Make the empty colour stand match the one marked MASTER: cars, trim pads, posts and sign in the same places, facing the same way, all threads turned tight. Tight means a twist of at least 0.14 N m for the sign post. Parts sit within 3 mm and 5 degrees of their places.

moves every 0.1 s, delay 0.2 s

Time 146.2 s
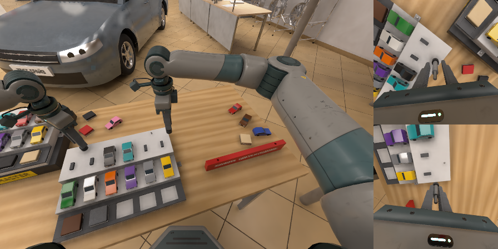C548 R477613352501600499490501599015e560553341 L391622335500600500413500548038e336552270 E500548

R472518505501482501500
R487516503501491501500
hold
hold
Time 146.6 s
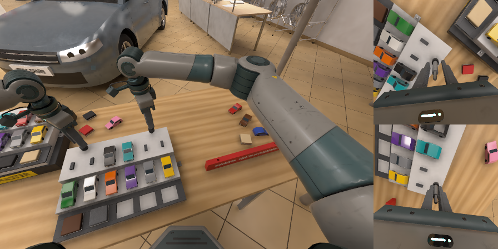C548 R459616354501600499454501589015e543553341 L391622335500600500413500548038e337552270 E500548

hold
hold
hold
hold
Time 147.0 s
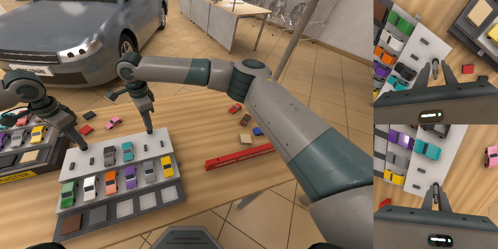C548 R458619355500600500450500587015e541554340 L391622335500600500413500548038e336552270 E500548

R502499499
R503499500
hold
hold
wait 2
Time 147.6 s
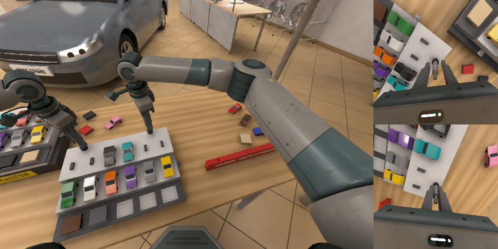C548 R458619355500600500451500587015e542554340 L391622335500600500413500548038e336552270 E500548

R502499499
R503499501
R503500501
R503502501
R502504500
R502506500
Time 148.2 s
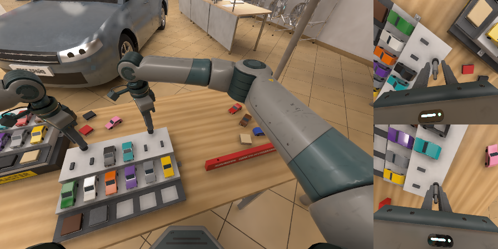C548 R459619355500600500451500587015e542555340 L391622335500600500413500548038e336552270 E500548

R501507499
R501505499
hold
hold
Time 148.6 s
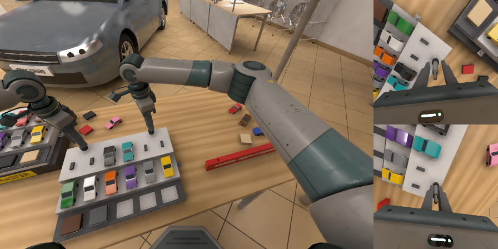C548 R459621356501600500451500587015e542556340 L391622335500600500413500548038e336552270 E500548

hold
R501500499500521500500
R501500499500542500500
R501500499500560500500e499504499
